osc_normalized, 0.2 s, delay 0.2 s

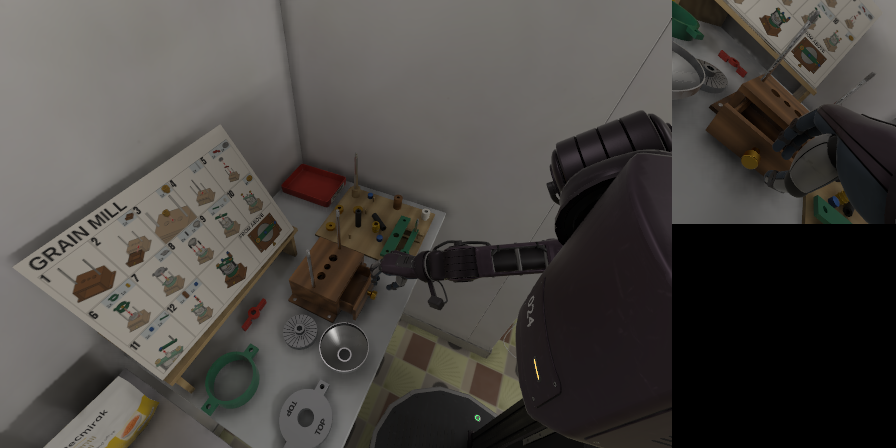R 300 -236 74, 28 -2 -96, 95 -16 28, 20, tips 12 23 105, 20 56 105, 5 55 105, -9 34 55, -18 33 50. Base. Camera 262 182 742, 22 -63 -74, -96 -29 -4

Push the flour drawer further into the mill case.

[0.113, -0.027, -0.015, 0.000, 0.000, 0.000, 0.50, 0.000, 0.000, 0.000, 0.000, 0.000, 0.000, 0.000, 0.000, 0.000, 0.000, 0.000, 0.000, 0.000, 0.000, 0.000, 0.000, 0.000, 0.000]
